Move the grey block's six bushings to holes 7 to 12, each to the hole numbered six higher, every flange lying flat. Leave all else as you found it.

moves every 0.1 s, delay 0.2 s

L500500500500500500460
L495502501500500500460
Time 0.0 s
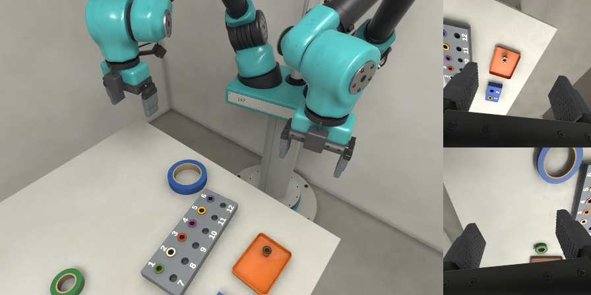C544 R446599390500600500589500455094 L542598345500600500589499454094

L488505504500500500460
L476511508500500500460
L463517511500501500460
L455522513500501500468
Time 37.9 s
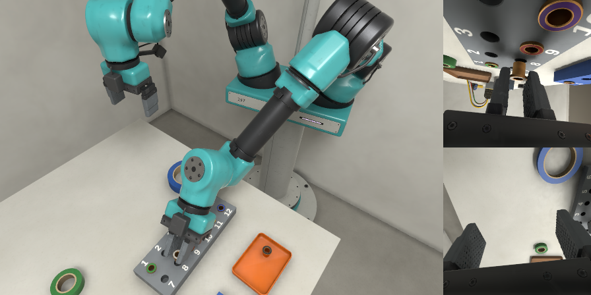C544 R446599390500600500589500455094 L475643316469577444588500452021

L499501498503500497500
L499501498502500499500
hold
hold
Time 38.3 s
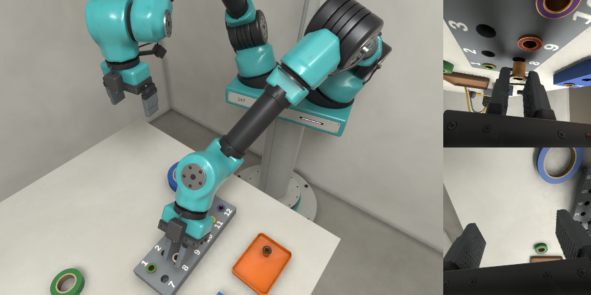C544 R446599390500600500589500455094 L475643315472581449587499451021

hold
L500501501
L500503501
L500504500
L500505500
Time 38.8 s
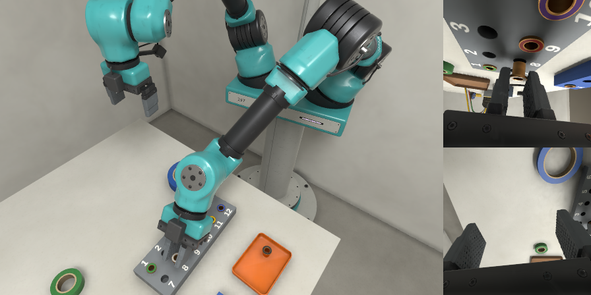C544 R446599390500600500589500455094 L475644316472581449587500451021

hold
hold
L501500500
hold
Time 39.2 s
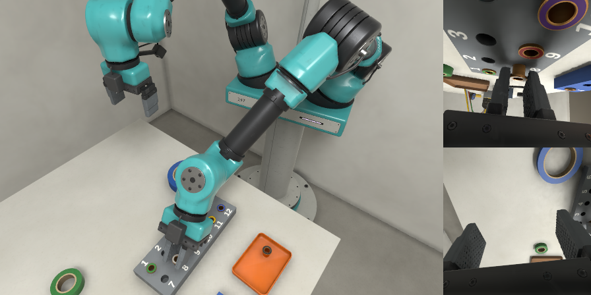C544 R446599390500600500589500455094 L475645316472581449587500452021

L500501500
L500503500
L500505500501500499500
L501504499504500497500
L500502499506499496500
L500502499508499495500
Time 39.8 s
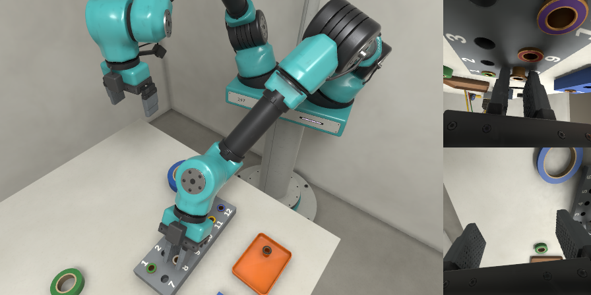C544 R446599390500600500589500455094 L475647315473582450587499451021

R500500500 L500502500508500495500
L500502500509500495500
L500502499509500495500
L500502500509500495500
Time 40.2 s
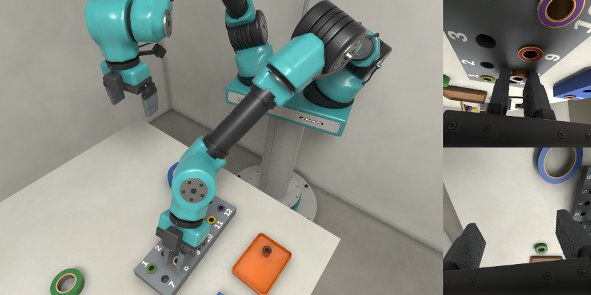C544 R446599390500600500589500455094 L475647315478589459588499452021

L499502499509500495500
L499502499508500495500
L499502499508500495500
L499503499508500495500
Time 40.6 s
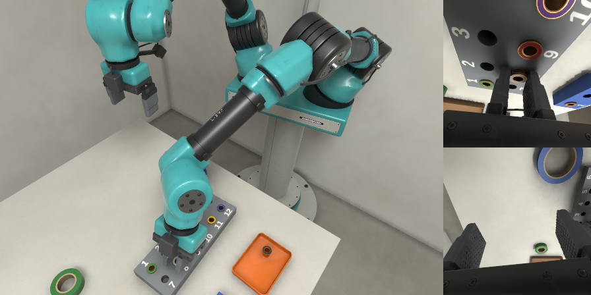C544 R446599390500600500589500455094 L475648315485595473588500452021

L499503499508500496500
hold
L499503499501500500510
L499503499500500500500
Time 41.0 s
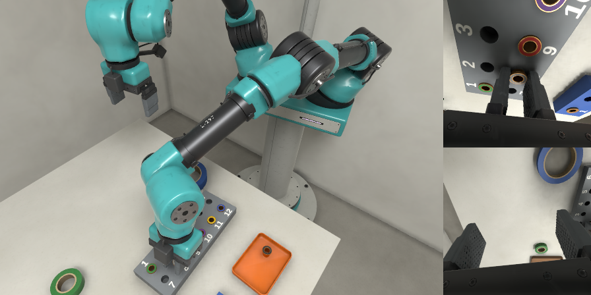C544 R446599390500600500589500455094 L475648316492599486587500451021

L500502499
hold
L500500500
L500500500
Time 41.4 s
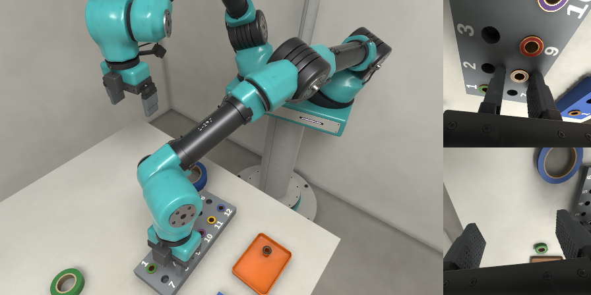C544 R445599390500600500589500455094 L475649315492599487587500451031

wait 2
L500496500
L498492499499500500500
L490491496495500503500
L481493493491500505500
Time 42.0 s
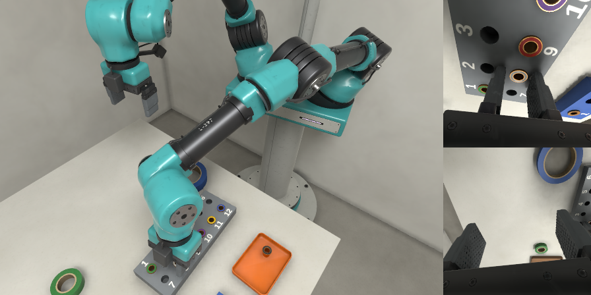C544 R446599390500600500589500455094 L475648315492599486587500452031

L475495491488500507500
L472498491487500508500
L477500492489500506500
L484502494492500504500
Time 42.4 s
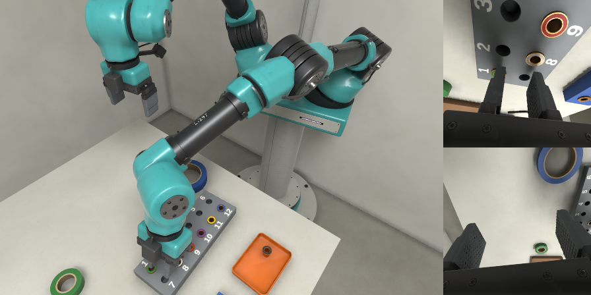C544 R446599390500600500589500455094 L468645313486596475587500452031

L492502497496500503500
L497501499
hold
hold
